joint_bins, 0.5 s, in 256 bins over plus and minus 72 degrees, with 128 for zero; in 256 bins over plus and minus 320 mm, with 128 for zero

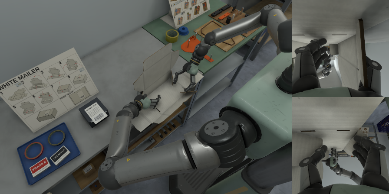R joints 86 49 -116 104 -31 24 -43, 460 -88 44, -13 70 -71, -98 -18 0, 70, tips 0 -45 145, 23 42 147, 0 43 147, -23 41 146. L joints 52 59 -83 103 -19 14 -47, 526 101 41, 27 -82 -50, 96 24 13, 71, tips 0 45 145, 23 -43 147, 0 -43 147, -23 -43 146. Torso joints 744. Base. Camera 59 516 961, 43 -35 -83, -65 -76 -2

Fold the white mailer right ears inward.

131 138 128 134 124 130 124 142 128 128 128 128 128 128 128 128 128 128 128 128 128 128 128 128 128 128 128 139 128 128 128 128 128 128 128 128 128 128 128 128 128 128 128 128
